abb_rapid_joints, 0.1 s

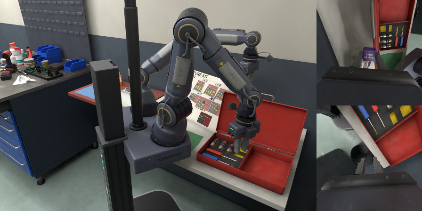R joints 67 -2 29 129 -21 42 -112, 252 -389 182, 1 0 -100, 100 -2 1, 24. L joints -26 59 32 51 -36 90 -19, 508 -120 304, -4 -7 -100, -94 -33 7, 39. Torso joints 583. Base. Camera -328 -930 741, 36 82 -45, 91 -41 -2
T_ROB_R: MoveAbsJ [67.2,-2.4,29.2,129.0,-21.5,42.2,-112.1], vmax, fine, tool0;
T_ROB_R: g_MoveTo 23.7;
T_ROB_L: MoveAbsJ [-25.6,59.5,31.9,50.6,-36.1,89.9,-18.5], vmax, fine, tool0;
T_ROB_L: g_MoveTo 38.7;
Set_torso [583.1];
Set_base [0.0,0.0,0.0];

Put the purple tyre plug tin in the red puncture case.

T_ROB_L: MoveAbsJ [-28.0,56.5,29.6,55.2,-32.9,86.8,-0.3], vmax, fine, tool0;
T_ROB_L: g_MoveTo 0.0;
